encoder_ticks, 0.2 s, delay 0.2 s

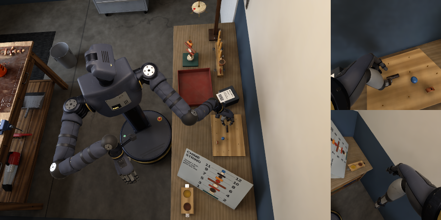R joints 93 31 -68 116 -115 105 -104, 496 -74 1263, 0 0 -100, 100 0 0, 96, tips 15 -12 123, 21 106 124, 4 106 125, -13 107 122, -28 104 102. L joints 77 13 136 92 -15 -56 -78, 416 583 858, 39 -17 -91, -40 -92 0, 15, tips 15 -26 124, 15 -68 126, 7 -43 74, -10 -40 66, -21 -39 60. Torso joints 823. Camera 783 125 2424, -39 7 -92, 43 90 -12
3110,2398,1274,3365,741,3238,866,96,15,-12,123,21,106,124,4,106,125,-13,107,122,-28,104,102,2921,2196,3595,3095,1872,1412,1160,15,15,-26,124,15,-68,126,7,-43,74,-10,-40,66,-21,-39,60,823

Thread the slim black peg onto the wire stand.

3113,2398,1276,3363,744,3239,865,96,15,-12,123,21,106,124,4,106,125,-13,107,122,-28,104,102,2860,2179,3595,3014,1909,1458,1189,14,15,-26,124,15,-68,126,7,-43,74,-10,-40,66,-21,-39,60,821
